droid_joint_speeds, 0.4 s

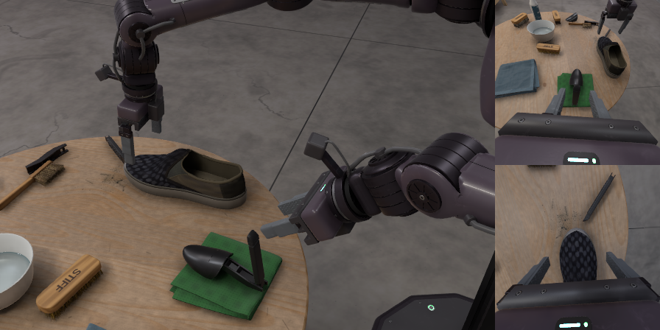R joints 87 55 -102 39 -74 7 -53, 541 -596 99, 7 -8 -99, -79 -62 0, 110. L joints 84 21 -95 103 -35 -19 -84, 493 -162 195, 34 -67 -65, -89 -45 0, 46. Torso joints 696. Camera 816 271 721, -42 -67 -62, -84 54 -2

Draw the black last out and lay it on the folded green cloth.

[0.28, 0.03, -0.22, 0.10, -0.11, 0.08, 0.05, 0.00, 0.00, 0.00, 0.00, 0.00, 0.01, 0.00, -0.01, 0.58, 0.003]
